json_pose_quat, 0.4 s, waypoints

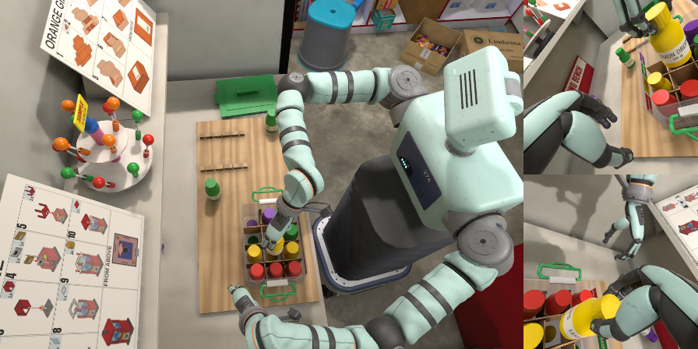R 509 69 243, -1 0 -100, 83 56 0, 30, tips 13 18 104, 18 60 105, 3 61 105. L 624 198 214, 0 0 -100, -41 91 0, 40, tips 12 -13 105, 18 -65 106, 4 -66 105. Base. Camera 617 286 1109, -12 -42 -90, -97 25 1
{"right": {"position": [0.509, 0.069, 0.243], "rotation": [0.004, -0.470, -0.882, 0.000], "gripper": 0.030, "thumb": [0.013, 0.018, 0.104], "index": [0.018, 0.060, 0.105], "middle": [0.003, 0.061, 0.105]}, "left": {"position": [0.624, 0.198, 0.214], "rotation": [0.000, 0.209, -0.978, 0.001], "gripper": 0.040, "thumb": [0.012, -0.013, 0.105], "index": [0.018, -0.065, 0.106], "middle": [0.004, -0.066, 0.105]}, "base": [0.000, 0.000, 0.000]}

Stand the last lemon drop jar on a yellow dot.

{"right": {"position": [0.508, 0.068, 0.180], "rotation": [-0.013, -0.470, -0.882, 0.006], "gripper": 0.015, "thumb": [0.013, 0.028, 0.102], "index": [0.018, 0.053, 0.104], "middle": [0.003, 0.058, 0.104]}, "left": {"thumb": [0.013, -0.012, 0.105]}}
